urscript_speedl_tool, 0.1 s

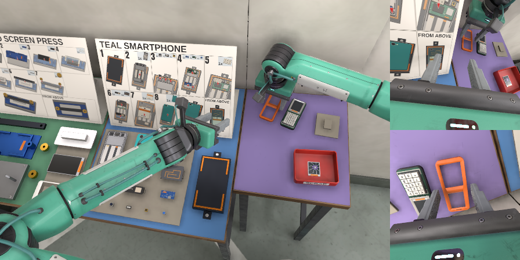R 140 910 572, 1 100 0, -88 1 48, 57. L -38 788 450, 53 56 64, 84 -22 -50, 50. Base. Camera 937, -11 88 47, 99 12 0

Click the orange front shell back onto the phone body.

speedl(in_tool([-0.003, 0.000, 0.028, 0.00, 0.00, 0.00]), a=5) # right
rq_move(124) # right
speedl(in_tool([0.000, 0.000, 0.000, 0.00, 0.00, 0.00]), a=5) # left
rq_move(140) # left
set_base([0.000, 0.000, 0.00])
